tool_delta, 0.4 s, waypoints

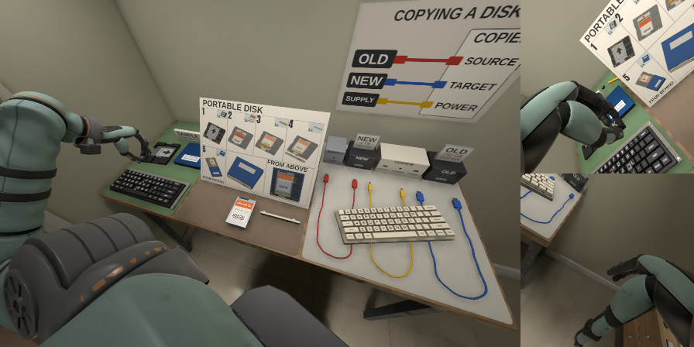R 521 378 -201, 0 100 0, 63 0 78, 81, tips 13 -10 103, 18 89 104, 3 90 105. L -353 321 364, 0 100 1, -33 1 -94, 11, tips 12 -26 105, 21 -51 106, 5 -50 105. Base. Head 39 43. Camera 550, -7 76 65, 100 9 0

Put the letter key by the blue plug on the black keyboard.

R502499499500500500500t500500500i500500500 L498500501500500500489t500494498i499503499m500504498 B480593500
